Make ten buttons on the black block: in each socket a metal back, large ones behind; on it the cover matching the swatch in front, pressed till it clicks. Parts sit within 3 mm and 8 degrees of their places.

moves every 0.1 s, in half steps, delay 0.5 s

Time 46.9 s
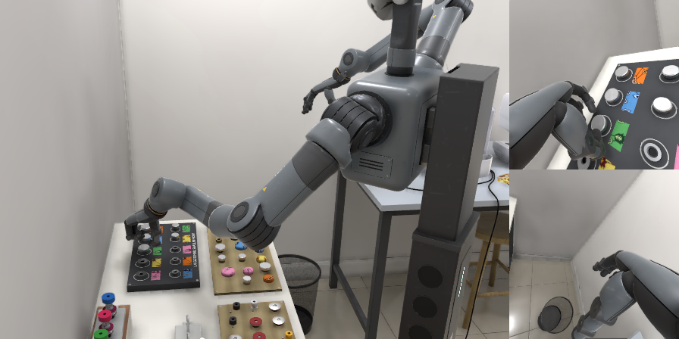C522 R562629704500600501416500554096t517487622i529606623m506607625r482607621e646534654 L427695584500600501588500453016t518476607i526431609m506456574r487460566e504636502

L608502490
L606504490
L600508490
L582518491
L558524494
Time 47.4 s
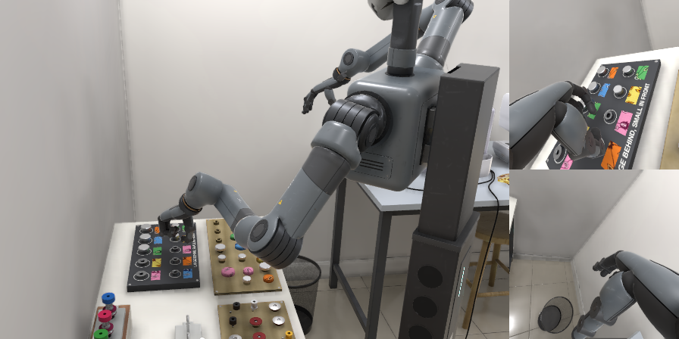C522 R562629704500600501416500554096t517487622i529606623m506607625r482607621e646534654 L456691580500600501588501453014t517475608i526433609m506456575r487460567e518639486

L534526497
L514522499
L504514498
hold
L500500500
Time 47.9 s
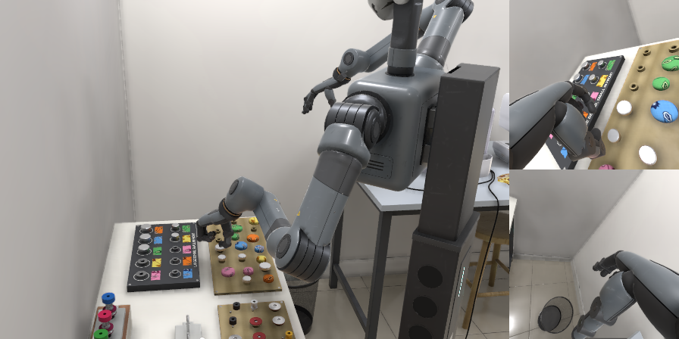C522 R562629704500600501416500554096t517487622i529606623m506607625r482607621e646534654 L480694577500600501588500453015t517476608i526432609m506456575r487460567e530642480

hold
L500502500
L498510500
L498520500
L498526500
L500524500t500498500i500501500
L500518500t500497499i500503499e496500502
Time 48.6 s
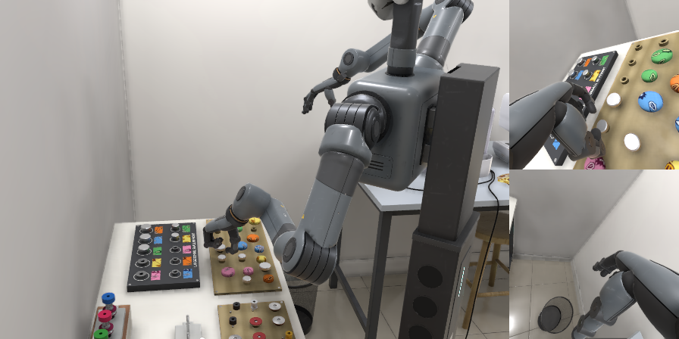C522 R562629704500600501416500554096t517487622i529606623m506607625r482607621e646534654 L482697577500600501588500453015t517476608i526432609m506456575r487460567e532642479

L500510500t500498500i500501500
L500504500t500497499i500503499m500500499r500500499
Lt500500501i500499501m500499500r500501500
Lt500501500i500499501r500500501
Lt500499500i500502501m500500501r500500501
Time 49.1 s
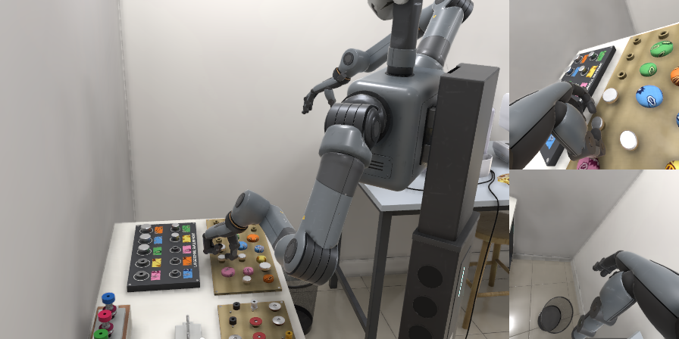C522 R562629704500600501416500554096t517487622i529606623m506607625r482607621e646534654 L481703577500600501588500453014t517475608i526433609m506456575r487460567e533643480

Lt500496500i500505500
hold
Lt500496500i500505500
Lt501499499i500502499m500500499r500500499
Lt501498498i500504497m500500497r500500498
L500500500t501496498i500505497r500500497
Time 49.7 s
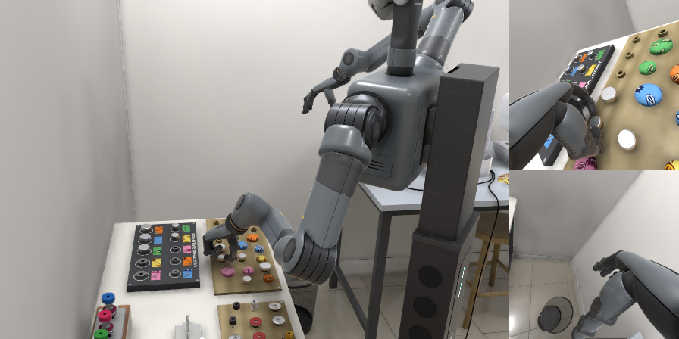C522 R562629704500600501416500554096t517487622i529606623m506607625r482607621e646534654 L481704577500600501588500453010t517473607i526435609m506456575r487460567e532643480

L500490500m500500497r500500497
L498474500t501494498i500505498m500500497r500500497
L486454503
L468444509t501493497i500506497m500500497r500499498
L435454520
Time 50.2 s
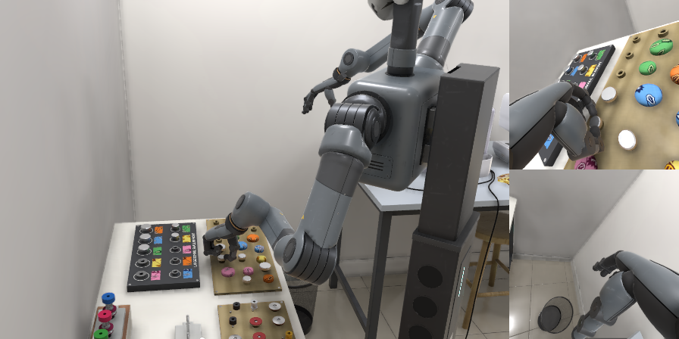C522 R562629704500600501416500554096t517487622i529606623m506607625r482607621e646534654 L481703577500600501588500453008t517472607i525438609m506456573r487460565e532643480

L407472527t501492497i499508497m500500498r500499498
L395488530e436492546
L397498528t501490497i499509496m500500498r500499498
L413504523
L433510518t502489495i499511494m500500498r500500498
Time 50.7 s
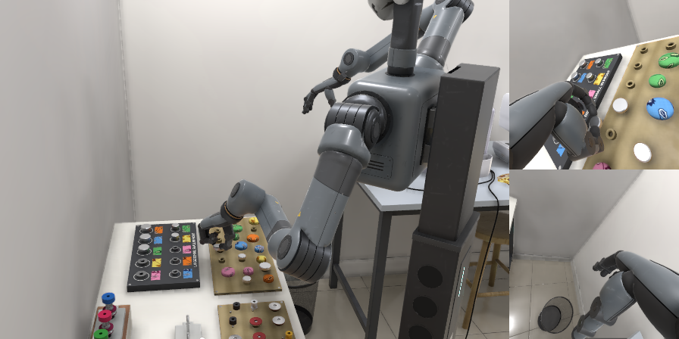C522 R562629704500600501416500554096t517487622i529606623m506607625r482607621e646534654 L477694579500600501588500453008t517471608i525438609m506456569r487459562e529642480

L458514510t503488495m500499498r500500498
L480514505
L494510502t503487494i499512493m500499498
L498504500
hold
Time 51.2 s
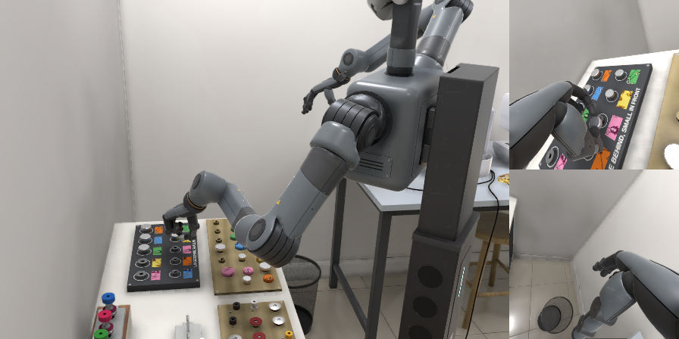C522 R562629704500600501416500554096t517487622i529606623m506607625r482607621e646534654 L450693586501600500588499453007t516471608i525438610m506456566r487458559e513640494

hold
L500510500
L500518502
L502522502
L502518500r500499499
L500518500
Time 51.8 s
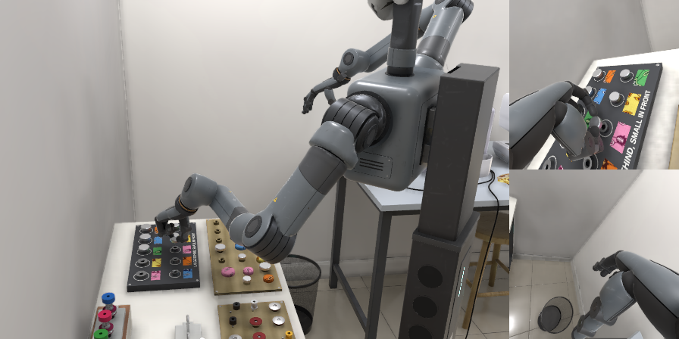C522 R562629704500600501416500554096t517487622i529606623m506607625r482607621e646534654 L447695587500600501588500453008t517471608i525438609m506455564r487458557e512640496

L500516500
L500508500
hold
hold
L500504498t502490496i499509495
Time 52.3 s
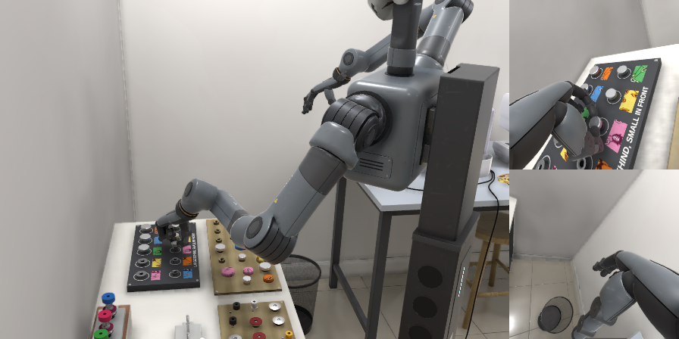C522 R562629704500600501416500554096t517487622i529606623m506607625r482607621e646534654 L447699587500600501588500453008t517471608i525438609m506455564r486458557e513641497

L500502498t501497499i500503499
Lt500501500i500499500
Lt500502500
Lt500503500i500497500
L500500500t500503500i500497500
Li500496500m500501502r500501502
L500496500i500497500m500501505r500501505
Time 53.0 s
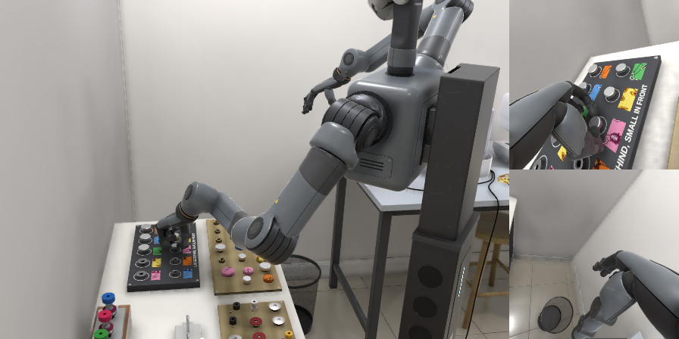C522 R562629704500600501416500554096t517487622i529606623m506607625r482607621e646534654 L447700587500600501588500453008t517471608i525438610m506455564r486457557e514642497

L500488500t501506500i501493500m500500506r500501505
L502478500m500500506r500501505
L518464503m500500505r500501505
L540458505m500501505r500501504e505494482
L570466511r500501503
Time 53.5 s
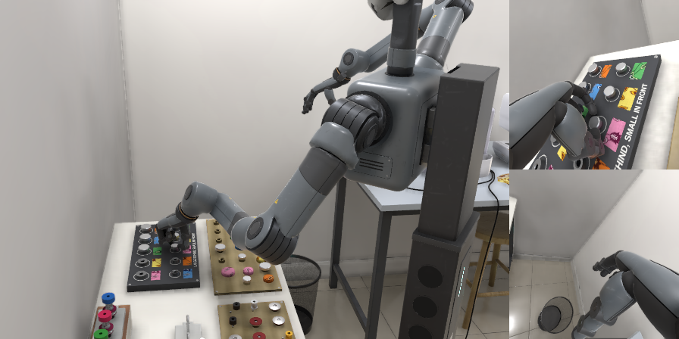C522 R562629704500600501416500554096t517487622i529606623m506607625r482607621e646534654 L447701587500600501588500453013t516474608i526434609m506455565r487458558e514642497

L592482513
L602496514
L598506514
L578516511
L556524508
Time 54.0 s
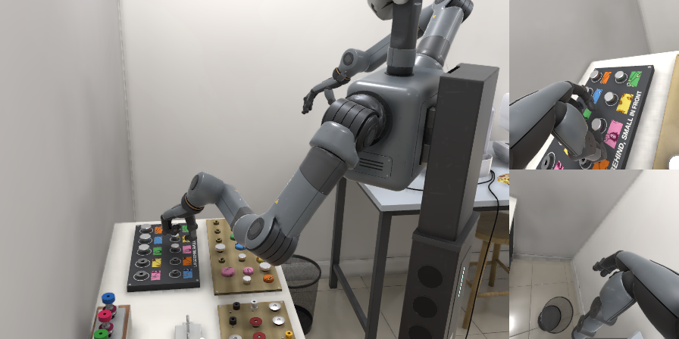C522 R562629704500600501416500554096t517487622i529606623m506607625r482607621e646534654 L453693588500600501588500453021t517480608i526428609m506456574r487459566e514641495

L534526505
L514522503
L504512500
hold
L500500500
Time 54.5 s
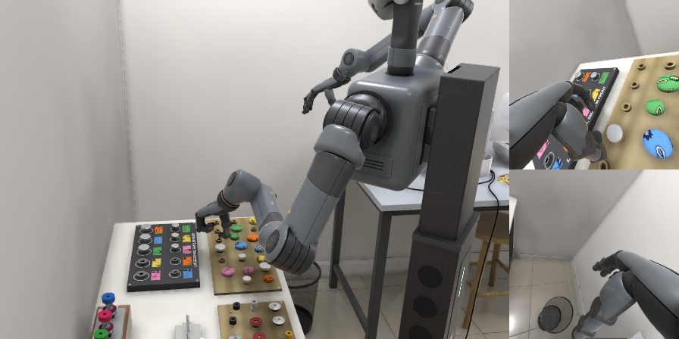C522 R562629704500600501416500554096t517487622i529606623m506607625r482607621e646534654 L477694591500600501588500453021t517480608i526428609m506456575r487460567e524645492

hold
L500502500
L498510500e494498500
L498522500
L498526500
L502524500t500498500i500502499
L502518500t500497500i500504499
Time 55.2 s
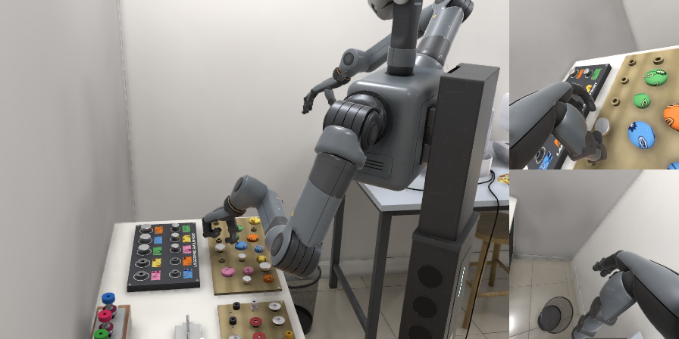C522 R562629704500600501416500554096t517487622i529606623m506607625r482607621e646534654 L480697592500600501588500453021t517480608i526428609m506456575r487460567e527647492

L500512500t500498500i500501500
Lt500497499i500503499m500500499r500500499
Lt500501500i500499500m500499500r500500501
Lt500499500i500502500r500500501
Lt500497501i500504501m500500501
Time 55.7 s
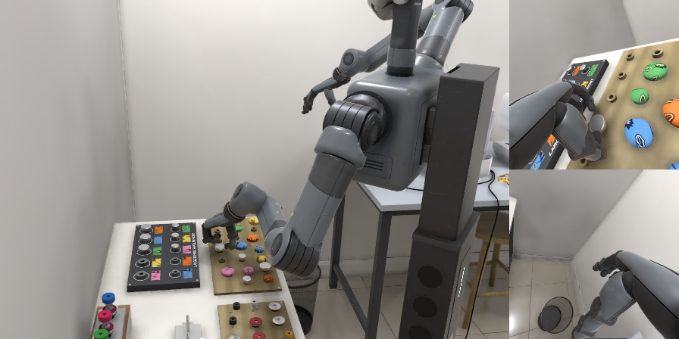C522 R562629704500600501416500554096t517487622i529606623m506607625r482607621e646534654 L479703592500600501588500453020t517479608i526429609m506456575r487460567e527647493

Lt500496500
Lt500496500i500505500r500500499
Lt500498499i500502499m500500499
Lt501497499i500503498m500500498r500500498
L500500498t501496499i500505498m500500497r500500497
L500490498m500500497
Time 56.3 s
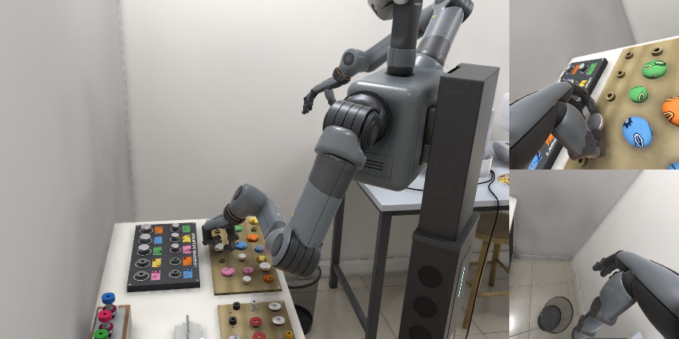C522 R562629704500600501416500554096t517487622i529606623m506607625r482607621e646534654 L479704592500600501588500453015t517476608i526433609m506456575r487460567e527647493

L498476500t501495498m500500497r500500498
L488456496t501494498i500506498m500500497r500499498
L472444487t501493497i500507497r500499498
L445452476
L417470463t501492497i500508496m500500498r500500498e463468479
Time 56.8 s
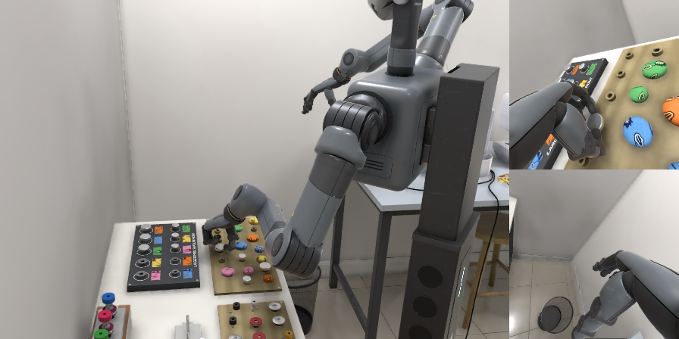C522 R562629704500600501416500554096t517487622i529606623m506607625r482607621e646534654 L479703592500600501588500453014t517476608i526434609m506456573r487460565e527647493

L401486456e461466479
L400496454t501491497i499509496m500500498r500499498e465468485
L400500454
L400498454t501489496i499511495m500500498r500499498
L403498457
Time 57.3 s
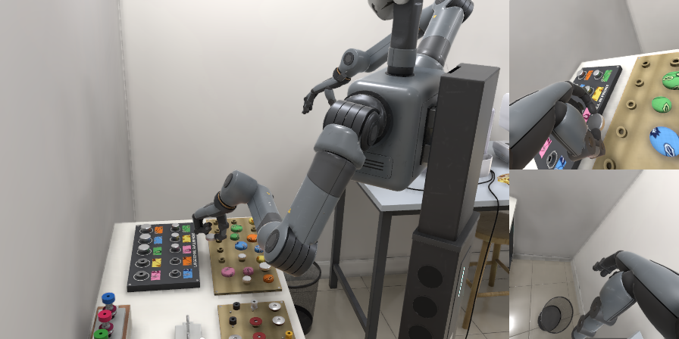C522 R562629704500600501416500554096t517487622i529606623m506607625r482607621e646534654 L471692588500600501588500453014t517475608i526434610m506456569r487459562e523645490

L407502457t502488496m500499498r500500498
L421506463i499512494
L439510472t503487495m500499498
L463514483
L482516491
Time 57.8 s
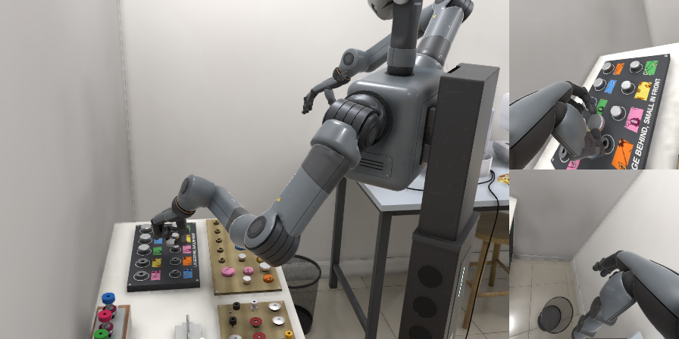C522 R562629704500600501416500553096t517487622i529606623m506607625r482607621e646534654 L444691576501600501588500453014t516475608i526434610m506456566r487458559e514636487

hold
L500504498
hold
L500500500
hold
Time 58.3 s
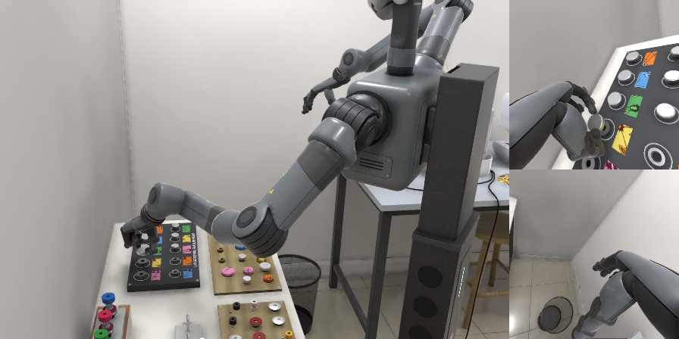C522 R562629704500600501416500553096t517487622i529606623m506607625r482607621e646534654 L427694568501600501588500453014t516475608i526434609m506455564r487458557e508632489

L500508502
L500518502
L500522500
L500520500
L502518500
L500514500
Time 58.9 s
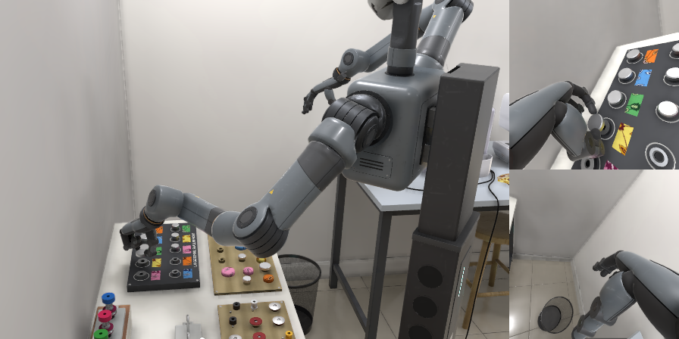C522 R562629704500600501416500554096t517487622i529606623m506607625r482607621e646534654 L427695568500600501588500453014t516475608i526434609m506455564r487458557e508633489

L500508498
hold
L500506500
hold
Lt502490497i499510496r500499499
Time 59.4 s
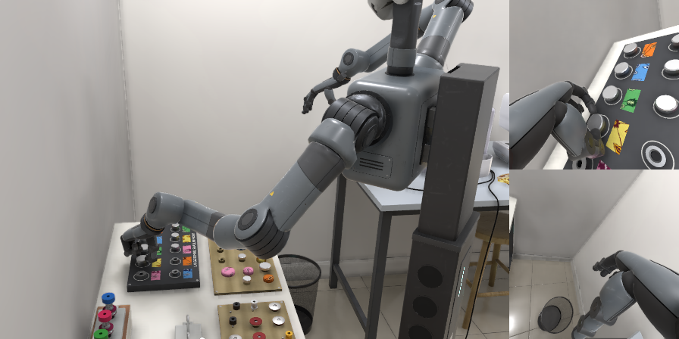C522 R562629704500600501416500554096t517487622i529606623m506607625r482607621e646534654 L427700568500600501588500453014t516475608i526434609m506455564r487458557e508634491

L500504498t501497499i500503499r500500499
L500502498t500501500i500499500r500501500
L500500498t500502500r500501501
Lt500503500i500498500
L500500500t500503500i500497500
Li500496500m500501504r500501504
Lm500500506r500501505
L500498500t501500500m500500506r500501506
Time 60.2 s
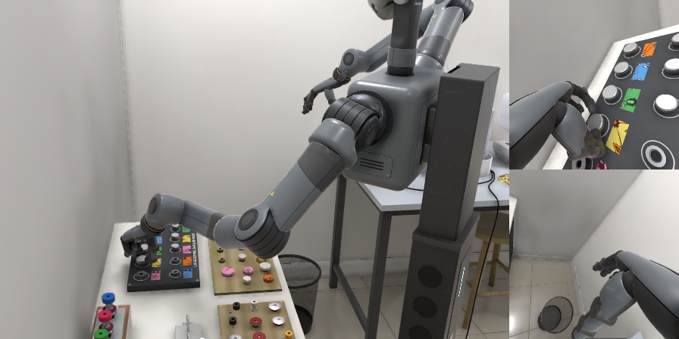C522 R562630704500600501416500554096t517487622i529606623m506607625r482607621e646534654 L427700568500600501588500453015t516476608i526433609m506455564r487458557e508635491

L500488500m500500506r500500505
L504476500t501497500i500503500m500501506r500500504
L520464503t501497499i500503499m500501504
L544458508t500498500e509490470
L572468513t500497499i500503499
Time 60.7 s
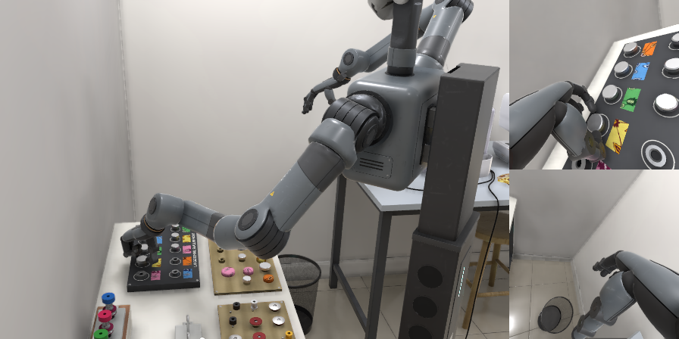C522 R562629704500600501416500554096t517487622i529606623m506607625r482607621e646534654 L427701568500600501588500453020t516479608i526429609m506455568r487459562e509635491

L596484515t500494498i499507497m500500497r500500497
L607494518t500501500i500501500m500500501r500500501
L609498518t500502501i500497501m500500501r500500501
L607500518
L607502518i500498501
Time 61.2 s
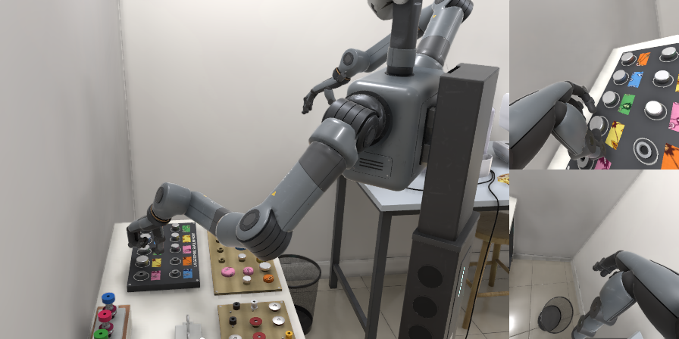C522 R562629704500600501416500553096t517487622i529606623m506607625r482607621e646534654 L436692570500600501588500453015t517476608i526432608m506456575r487459566e511633485

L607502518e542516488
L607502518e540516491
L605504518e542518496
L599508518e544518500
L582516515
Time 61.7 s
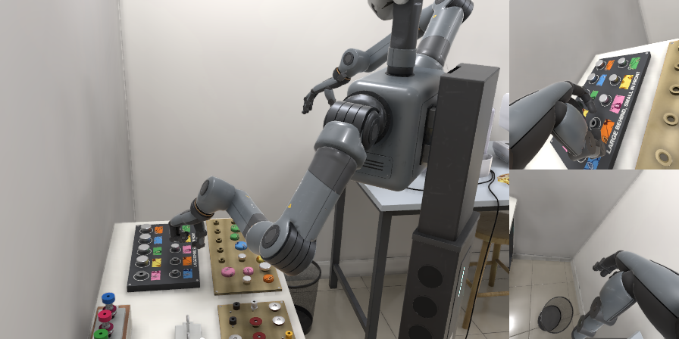C522 R562629704500600501416500554096t517487622i529606623m506607625r482607621e646534654 L462691574500600501588501453015t517476608i526432609m506456575r487459567e521637480

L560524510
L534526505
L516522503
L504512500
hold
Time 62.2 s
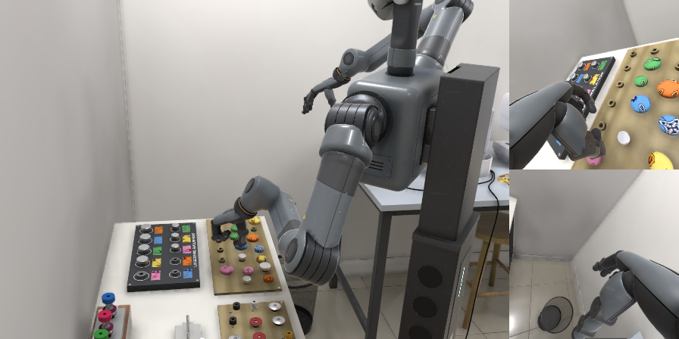C522 R562629704500600501416500554096t517487622i529606623m506607625r482607621e646534654 L489692578500600501588500453015t517476608i526432609m506456575r487459567e533642478

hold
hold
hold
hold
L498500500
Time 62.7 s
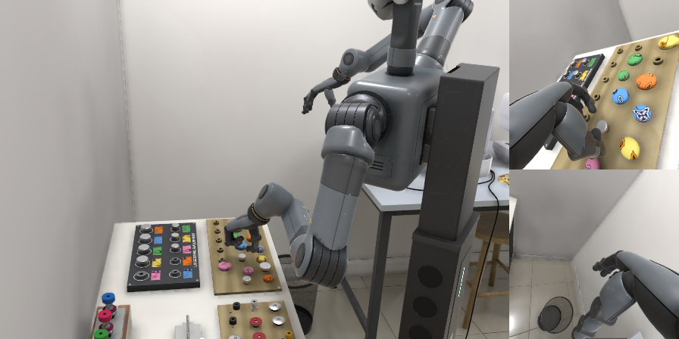C522 R562629704500600501416500554096t517487622i529606623m506607625r482607621e646534654 L496697579500600501588500453015t517476608i526432609m506456575r487459567e538644479

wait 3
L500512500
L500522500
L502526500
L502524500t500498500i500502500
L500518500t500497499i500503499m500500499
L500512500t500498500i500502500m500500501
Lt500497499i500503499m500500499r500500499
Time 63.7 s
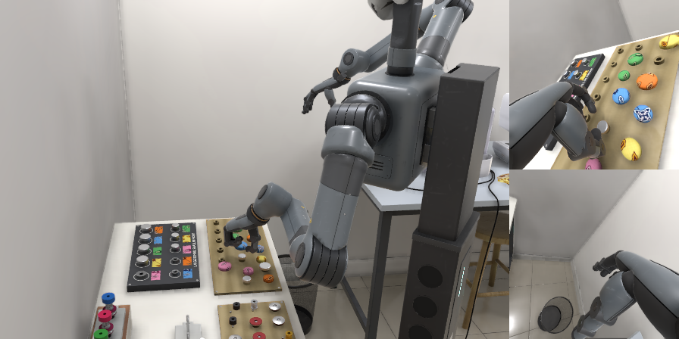C522 R562629704500600501416500554096t517487622i529606623m506607625r482607621e646534654 L496698579500600501588500453015t517476608i526432609m506456575r487459567e538644479

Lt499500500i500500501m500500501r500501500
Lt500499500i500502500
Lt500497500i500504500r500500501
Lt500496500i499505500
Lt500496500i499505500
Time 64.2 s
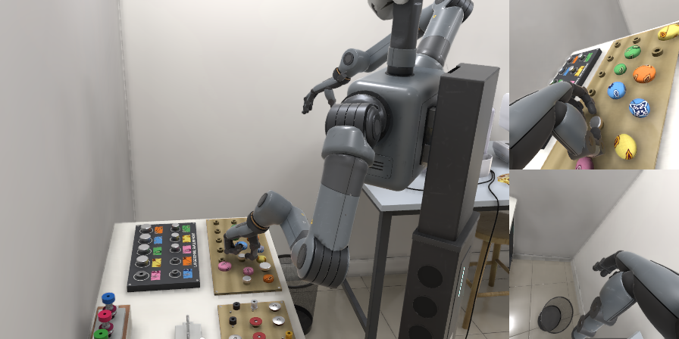C522 R562629704500600501416500554096t517487622i529606623m506607625r482607621e646534654 L496704579500600501588500453012t517474608i526434609m506456575r487459567e539645480

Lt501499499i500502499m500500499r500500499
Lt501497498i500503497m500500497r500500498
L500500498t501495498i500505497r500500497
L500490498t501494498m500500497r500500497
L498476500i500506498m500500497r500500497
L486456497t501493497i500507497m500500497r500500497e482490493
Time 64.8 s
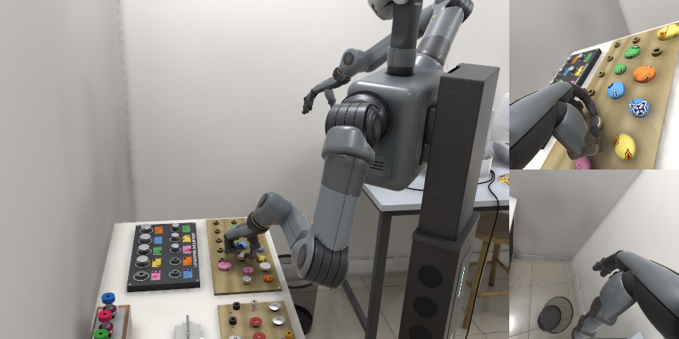C522 R562629704500600501416500554096t517487622i529606623m506607625r482607621e646534654 L496703579500600501588500453008t517471608i525438610m506456575r487460567e539645480

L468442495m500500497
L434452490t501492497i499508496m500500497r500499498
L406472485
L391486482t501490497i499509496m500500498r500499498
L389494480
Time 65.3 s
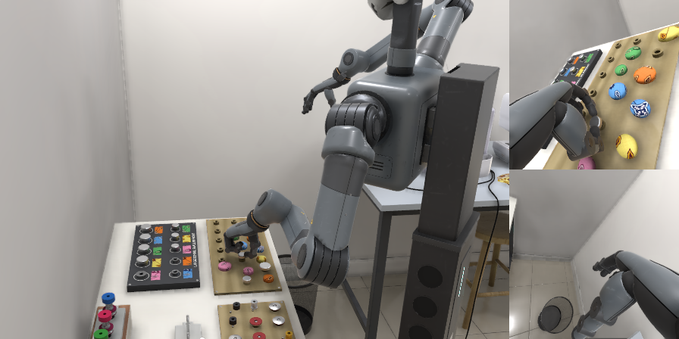C522 R562629704500600501416500554096t517487622i529606623m506607625r482607621e646534654 L496700579500600501588500453008t517471608i525438609m506456571r487460563e538644479

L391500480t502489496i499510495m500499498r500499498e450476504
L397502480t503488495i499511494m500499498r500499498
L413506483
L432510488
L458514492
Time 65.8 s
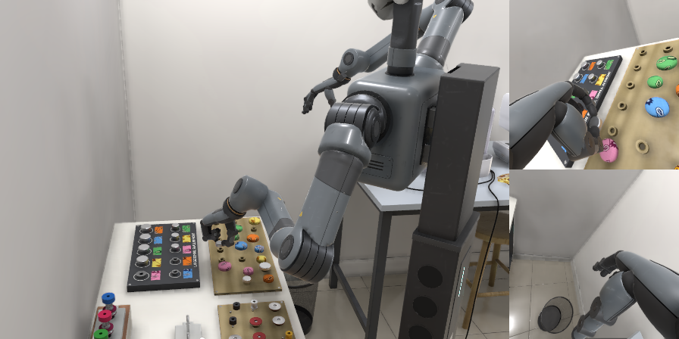C522 R562629704500600501416500554096t517487622i529606623m506607625r482607621e646534654 L477691576501600501588500453007t516471608i525438609m506456567r487459560e529640479

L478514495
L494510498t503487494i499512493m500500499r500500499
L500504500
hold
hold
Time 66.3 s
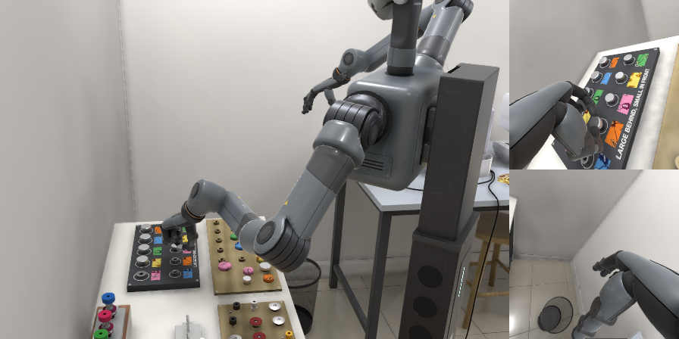C522 R562629704500600501416500553096t517487622i529606623m506607625r482607621e646534654 L452693572501600501588500453008t516471608i525438609m506455565r487458558e518635481

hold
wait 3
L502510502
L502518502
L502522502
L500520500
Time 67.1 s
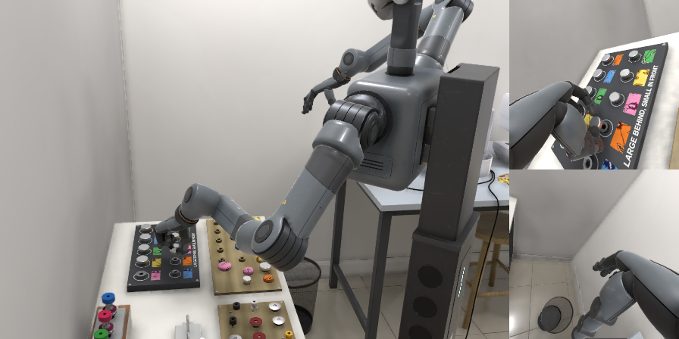C522 R562629704500600501416500554096t517487622i529606623m506607625r482607621e646534654 L449695571500600501588500453008t516471608i525438609m506455564r486458557e517636482

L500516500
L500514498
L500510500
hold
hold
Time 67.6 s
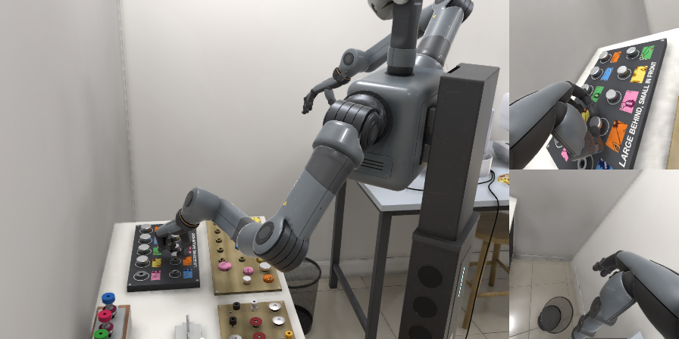C522 R562629704500600501416500554096t517487622i529606623m506607625r482607621e646534654 L449699572500600501588500453008t516471608i525438609m506455564r486458557e518637483

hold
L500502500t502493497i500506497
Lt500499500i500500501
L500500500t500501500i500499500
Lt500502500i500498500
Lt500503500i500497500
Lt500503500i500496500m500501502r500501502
